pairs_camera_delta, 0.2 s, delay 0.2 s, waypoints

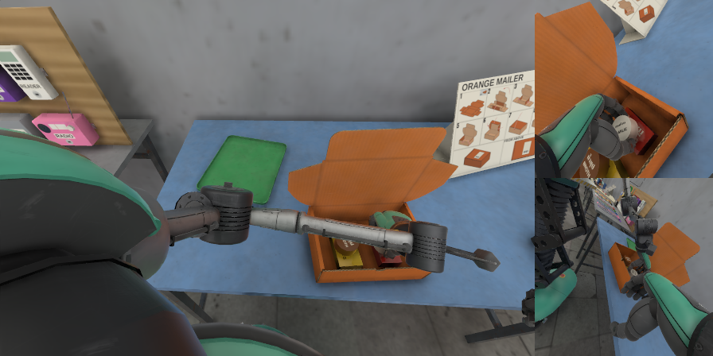R 468 251 362, -14 58 80, -81 -53 24, 57, tips 15 11 124, 21 83 125, 4 83 125, -13 84 122, -27 86 109. L 297 162 556, 2 66 75, -32 72 -62, 42, tips 15 -20 124, 21 -76 125, 4 -77 125, -12 -71 122, -27 -74 110. Base. Head 33 46. Camera 581, -3 -67 -74

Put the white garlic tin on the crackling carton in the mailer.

R: position x=+0 y=+0 z=-1 grip=-1 thumb thumb_x=+0 thumb_y=+0 thumb_z=+0 index index_x=+0 index_y=-1 index_z=+0 middle middle_x=+0 middle_y=+0 middle_z=+0 ring ring_x=+0 ring_y=+1 ring_z=+0 little little_x=+0 little_y=+0 little_z=+1 | L: position x=+0 y=+3 z=+4 rotation rx=-0.4 ry=+0.3 rz=+0.1 grip=-15 thumb thumb_x=+0 thumb_y=-11 thumb_z=-2 index index_x=+0 index_y=+6 index_z=-1 middle middle_x=+0 middle_y=+5 middle_z=-1 little little_x=+0 little_y=+0 little_z=+0 | base forward=+0 left=+0 turn_left=+0.0 | head pan=-0.1 tilt=+0.0
